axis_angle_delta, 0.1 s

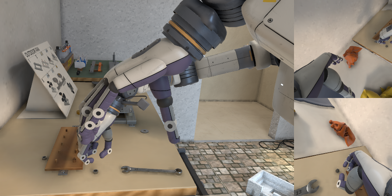R 649 41 33, -1 0 -100, 67 74 -1, 10, tips 17 29 106, 18 65 108, 6 43 74, -10 40 66, -22 40 59. L 544 315 257, 0 0 -100, -100 4 0, 96, tips 15 12 123, 21 -106 124, 4 -106 125, -13 -107 122, -28 -104 102. Base. Camera 534 639 414, -2 -95 -31, -100 0 6

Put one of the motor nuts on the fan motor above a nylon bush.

right position: 0.0 0.7 -0.3; rotation: 0.01 -0.47 0.88 0.4; gripper: 1.1; thumb: 0.0 -0.1 0.0; index: 0.0 0.0 0.0; middle: 0.0 0.0 0.0; ring: 0.0 0.0 0.0; little: 0.0 0.0 0.0
left position: 0.0 0.0 0.0
base: 0.0 0.0 0.0
